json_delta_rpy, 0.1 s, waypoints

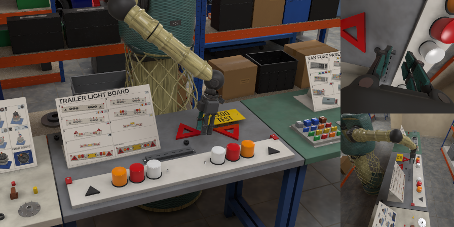R 768 -88 120, 1 -15 -99, 100 -1 1, 36. Base. Camera 2149 -792 1058, -81 32 -49, 36 93 1

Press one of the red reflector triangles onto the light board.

{"arm": {"position": {"x": -125.0, "y": -17.0, "z": -55.0}, "rotation": {"roll": -7.9, "pitch": 0.5, "yaw": 0.1}}, "base": {"forward": 0.1, "left": 0.0, "turn_left": 0.0}}
